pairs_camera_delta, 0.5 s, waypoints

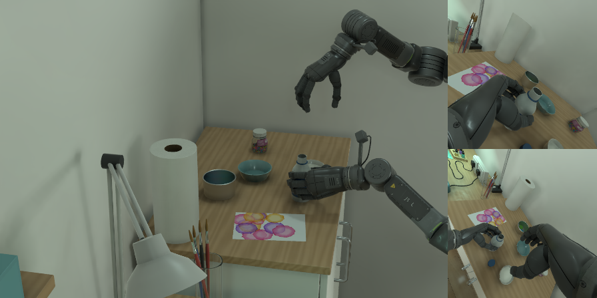R 251 -115 1902, 1 90 43, -95 14 -27, 64, tips 15 8 125, 21 86 126, 4 86 125, -12 87 122, -28 89 109. L 200 66 1915, -46 -4 89, 87 -23 44, 44, tips 16 -13 124, 21 -71 125, 4 -72 125, -13 -70 122, -28 -68 109. Camera 972, -1 -90 -44

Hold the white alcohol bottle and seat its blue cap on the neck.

R: position x=+4 y=+52 z=+23 grip=+1 thumb thumb_x=+0 thumb_y=+0 thumb_z=+0 index index_x=+0 index_y=+1 index_z=+0 middle middle_x=+0 middle_y=+0 middle_z=+0 ring ring_x=+0 ring_y=+1 ring_z=+0 little little_x=+0 little_y=+0 little_z=+0 | L: position x=+30 y=-18 z=-14 rotation rx=-1.2 ry=+1.0 rz=+0.9 grip=-16 thumb thumb_x=+1 thumb_y=-36 thumb_z=-8 index index_x=-1 index_y=+20 index_z=-5 middle middle_x=+1 middle_y=+13 middle_z=-4 ring ring_x=+0 ring_y=+6 ring_z=-1 little little_x=+0 little_y=+3 little_z=+0
